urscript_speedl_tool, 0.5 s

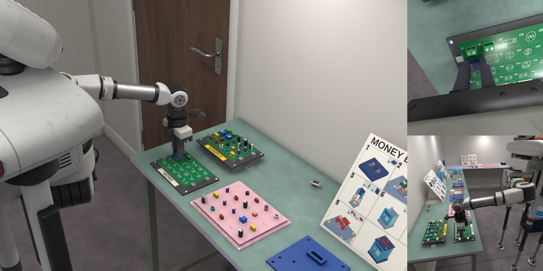R -80 922 1359, 0 100 0, 57 0 -82, 18. Base. Camera 953, 0 53 85, 100 -1 0

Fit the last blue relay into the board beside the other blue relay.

speedl(in_tool([0.000, 0.000, -0.006, 0.00, 0.00, 0.00]), a=5)
rq_move(179)
set_base([0.000, 0.000, 0.000])
